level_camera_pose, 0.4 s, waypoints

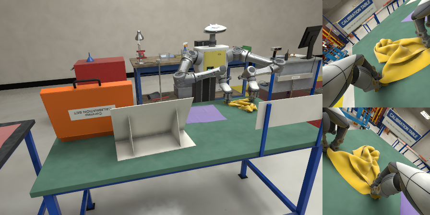R 500 612 1571, 0 100 -1, 22 -1 -97, 0, tips 17 43 136, 25 56 136, 9 56 136, -11 43 69. L 695 612 1586, 0 100 -1, -7 1 100, 0, tips 17 -40 136, 27 -53 135, 9 -54 137, -11 -44 70. Base. Camera 630, -2 38 93, 100 5 0
R625653643500600499522499403000t500500500i500500500m500500500r500500500 L674653646500600499493501600000t500500500i500500500m500500500r500500500 B500500500

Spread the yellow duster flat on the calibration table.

R625647643500600500522500402000t505535484i496483493m495485491r500501495 L674647646500600499493501600000t505464484i494516493m497516491r500500496
